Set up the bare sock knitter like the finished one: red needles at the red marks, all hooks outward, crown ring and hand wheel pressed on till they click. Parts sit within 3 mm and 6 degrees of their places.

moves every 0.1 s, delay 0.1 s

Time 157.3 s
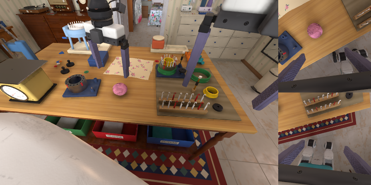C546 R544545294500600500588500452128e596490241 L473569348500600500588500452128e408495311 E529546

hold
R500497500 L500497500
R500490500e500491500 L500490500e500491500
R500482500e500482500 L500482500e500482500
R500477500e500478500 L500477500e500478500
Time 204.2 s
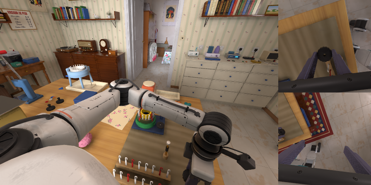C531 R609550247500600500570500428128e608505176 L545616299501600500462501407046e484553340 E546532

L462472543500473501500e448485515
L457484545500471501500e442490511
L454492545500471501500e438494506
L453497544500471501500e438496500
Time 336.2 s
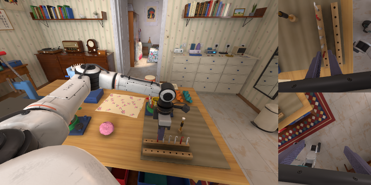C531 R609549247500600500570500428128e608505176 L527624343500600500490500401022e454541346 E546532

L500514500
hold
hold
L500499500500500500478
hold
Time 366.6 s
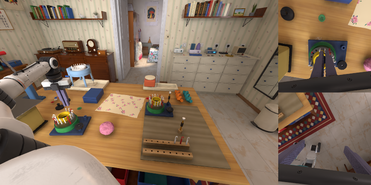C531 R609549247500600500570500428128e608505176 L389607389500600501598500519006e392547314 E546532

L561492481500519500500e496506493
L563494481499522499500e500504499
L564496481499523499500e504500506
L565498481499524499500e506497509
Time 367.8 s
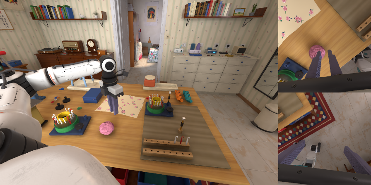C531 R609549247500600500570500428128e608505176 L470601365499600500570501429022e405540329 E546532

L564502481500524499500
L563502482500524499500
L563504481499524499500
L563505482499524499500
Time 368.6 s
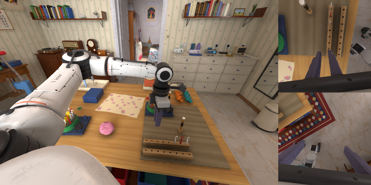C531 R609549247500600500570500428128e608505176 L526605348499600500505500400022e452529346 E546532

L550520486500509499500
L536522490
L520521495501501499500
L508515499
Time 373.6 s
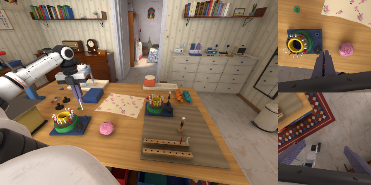C531 R609549247500600500570500428128e608505176 L415593378501600499598499520003e390547311 E546532

L439505518501477502500
L441511518501482502500
L446518517501487501500
L460526513500493501500
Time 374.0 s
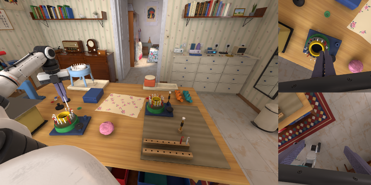C531 R609549247500600500570500428128e608505176 L389595386501600500586499552003e391545313 E546532

L476531509
L489528505501500502500
L497521502
L500511501
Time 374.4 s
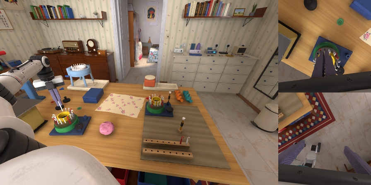C531 R609549247500600500570500428128e608505176 L377607389500600499582500557003e394544316 E546532

hold
hold
hold
hold
L501502501
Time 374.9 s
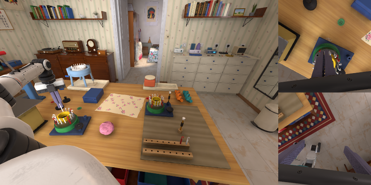C531 R609549247500600500570500428128e608505176 L377610389500600500582500557003e393545316 E546532

L501503501
L500504500
L500505499
L500506499
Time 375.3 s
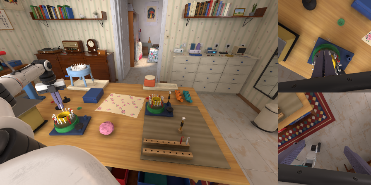C531 R609549247500600500570500428128e608505176 L377612389500600500582500557003e393545316 E546532

L500506500
L500506501
L500506500
L500505500
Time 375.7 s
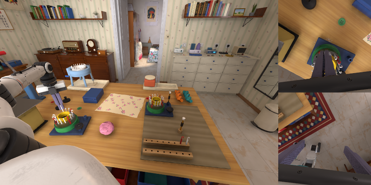C531 R609549247500600500570500428128e608505176 L377614389500600500582500557003e393545316 E546532

L500505500
L500506500
L500506500
L500505500
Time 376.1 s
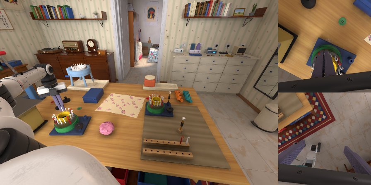C531 R609549247500600500570500428128e608505176 L377617389500600500582500557003e394545316 E546532

L500505500
L500506500
L500506500
L500505500
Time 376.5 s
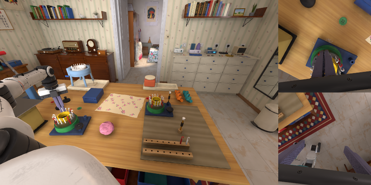C531 R609549247500600500570500428128e608505176 L377619389500600500582500557003e394545317 E546532

L500505500
L500505500
L500503500
hold
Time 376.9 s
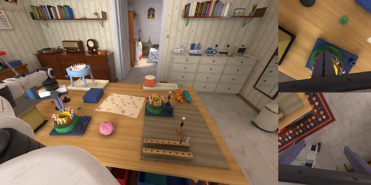C531 R609549247500600500570500428128e608505176 L377622389500600500582500557003e394545317 E546532

hold
L500500500500500500510
L500500500500500500505
L500499500
L500492500
L500484500e499503498
L500477500
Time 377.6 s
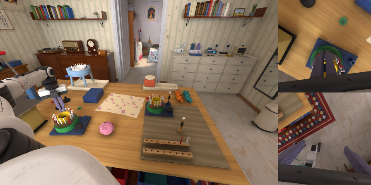C531 R609549247500600500570500428128e608505176 L377619389500600500582500557006e394545317 E546532

L503473500
L512475496500501500500
L525480493500502500516
L540484489500506500500
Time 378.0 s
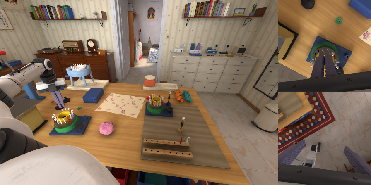C531 R609549247500600500570500428128e608505176 L381608388500600500583500556006e392546315 E546532

L553488486499511500500
L560491483499518500500
L563494483499523499500e498505495
L563496483499525499500
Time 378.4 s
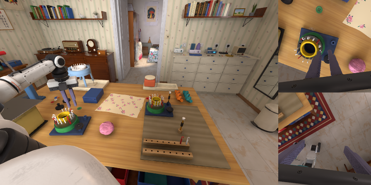C531 R609549247500600500570500428128e608505176 L404603382499600500593501538022e389547310 E546532

L563497483499527499500
L564498482499527499500
L564498483499527499500
L564499483499527499500
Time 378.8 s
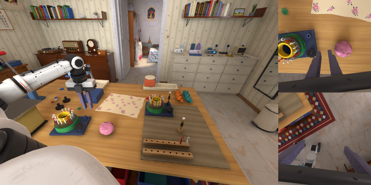C531 R609549247500600500570500428128e608505176 L431602375499600501600501499022e390547312 E546532

L564500483499527499500
L564500483499527499500
L564500483499527499500
L563500483499527499500
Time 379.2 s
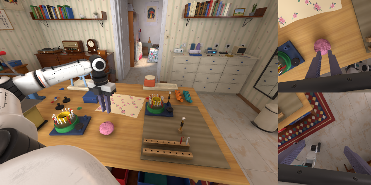C531 R609549247500600500570500428128e608505176 L459601367499600500591501459022e398543322 E546532

L563500483500527499500
Re500500499 L563501483500527499500e540486528
L563501483500526499500
L562501484500526499500
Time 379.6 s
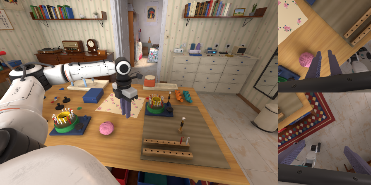C531 R609549247500600500570500428128e608505176 L487602360499600500567501426022e414537334 E546532

L562503483499527500500
L563504483500527499500
L563505483500526499500e557492512
L562506483500526499500
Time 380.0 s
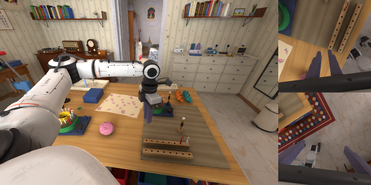C531 R609549247500600500570500428128e608505176 L514603352499600500532500405022e437533344 E546532

L562507484500525499500
L561511484500521499500
L559514484500516499500
L552519486501510499500e552506490
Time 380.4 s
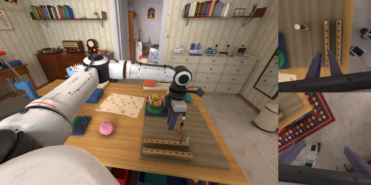C531 R609549247500600500570500428128e608505176 L542607345499600499497499400022e464532345 E546532

L541522490501505499500
L524520495
L511517498500500499500
L504509500
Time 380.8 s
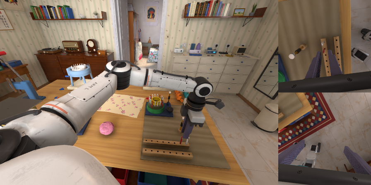C531 R609549247500600500570500428128e608505176 L557616341499600500490500401022e482536341 E546532

L501503501
hold
hold
hold
L499502500
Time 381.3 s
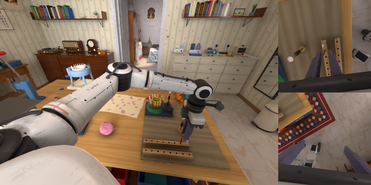C531 R609549247500600500570500428128e608505176 L557617341500600500490500400022e483538341 E546532

L500511500
L500521500
L500525500
L500523500
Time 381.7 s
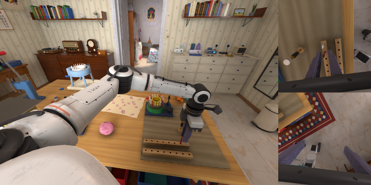C531 R609549247500600500570500428128e608505176 L557623341500600500490500400022e484540341 E546532

L500514499
hold
hold
L499500500500500500478
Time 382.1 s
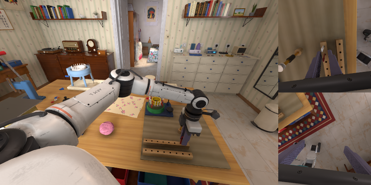C531 R609549247500600500570500428128e608505176 L557628340500600500490500400022e484544341 E546532

hold
hold
hold
hold
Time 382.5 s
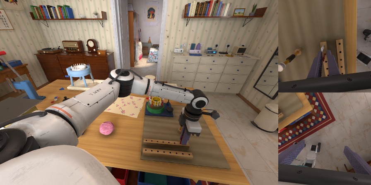C531 R609549247500600500570500428128e608505176 L557628340500600500490500400005e484544341 E546532

hold
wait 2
L500489500
L500478500
L497468501e493481502
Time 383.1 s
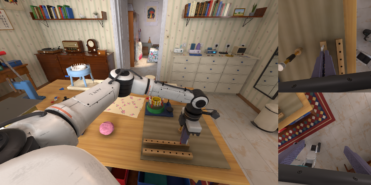C531 R609549247500600500570500428128e608505176 L557627340500600500490500400003e484543341 E546532

L490462503500499500500e488478504
L477462506500495500500e475479507
L462466509500491500500
L449472512499485501500
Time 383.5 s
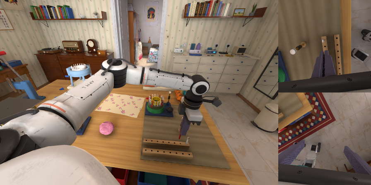C531 R609549247500600500570500428128e607505176 L552611342501600501493501400003e477534343 E546532

L442477514499478501500
L439482515499473501500
L437486516500471501500e438496497
L436489516500470501500
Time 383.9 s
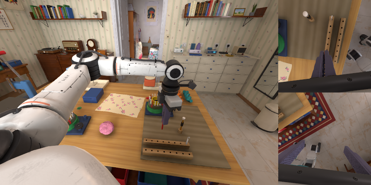C531 R609548247500600500570500428128e608505176 L528600348501600500524500403003e453530346 E546532

L435491515499469501500
L435493516499469501500
L435494516500470501500
L435494516500470501500
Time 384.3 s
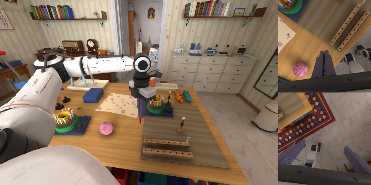C531 R609549247500600500570500428128e608505176 L500596354501600500564499424003e426533340 E546532

L435495517500469501500
L435497517500469501500
L435497517500470501500
L435498516500470501500
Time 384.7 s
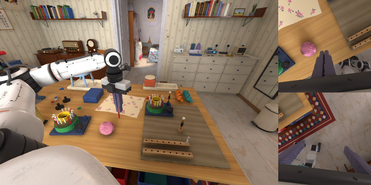C531 R609549247500600500570500428128e608505176 L472594361501600500592499460003e405540328 E546532

L435498516500469501500
L435499517500469501500e480516474
L435499517500470501500e485512479
L436500516500470501500e486501480
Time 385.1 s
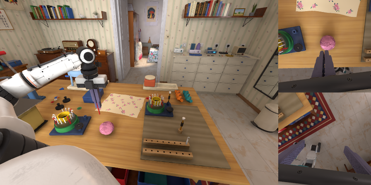C531 R609549247500600500570500428128e608505176 L447593367501600500600499500003e393546316 E546532

L435500515500470501500e487490482
L435500516500470501500e490489485
L435500517501470501500e495493493
L436502518501471501500e499498499
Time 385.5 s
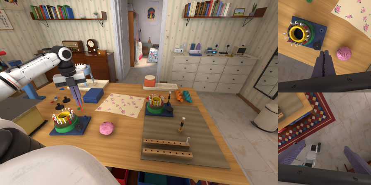C531 R609549247500600500570500428128e608505176 L415593375501600499587500550003e388545308 E546532

L436505517501473501500
L437510517500479501500
L442517516500485502500
L456526512501491502500
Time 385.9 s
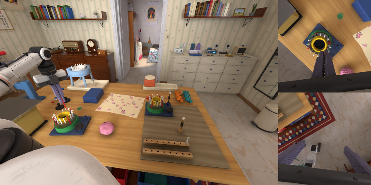C531 R609549247500600500570500428128e608505176 L387595382502600499561500579003e388544309 E546532

L472532508
L487529505501499501500
L496522503
L500512501
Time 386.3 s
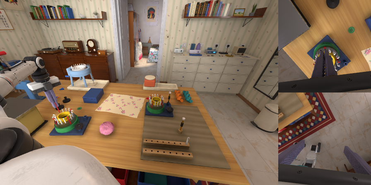C531 R609549247500600500570500428128e608505176 L373608385501600500554500584003e391543313 E546532

hold
hold
hold
hold
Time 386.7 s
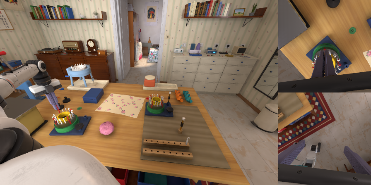C531 R609549247500600500570500428128e608505176 L373611385500600500554500584003e391544312 E546532

L500501500
L500502500
L500503501
L500505501
L500506500
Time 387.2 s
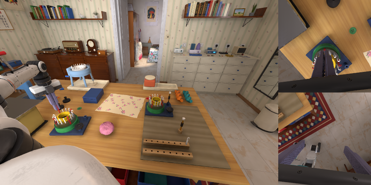C531 R609549247500600500570500428128e608505176 L373612385500600500554500584003e391544313 E546532

L500506500
L500505500
L500505500
L500506500
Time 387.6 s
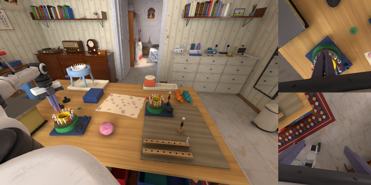C531 R609549247500600500570500428128e608505176 L373614385500600500554500584003e391544313 E546532

L500506500
L500505500
L500505500
L500506500
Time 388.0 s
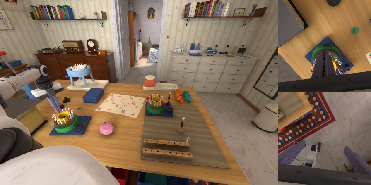C531 R609549247500600500570500428128e608505176 L373617385500600500554500584003e391544313 E546532

L500506500
L500505500
L500505500
L500506500
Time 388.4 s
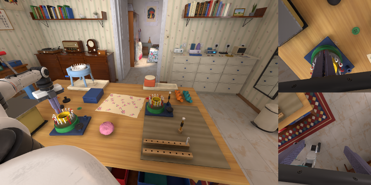C531 R609549247500600500570500428128e608505176 L373619385500600500554500584003e391545313 E546532

L500506500
L500505500
L500504500
hold
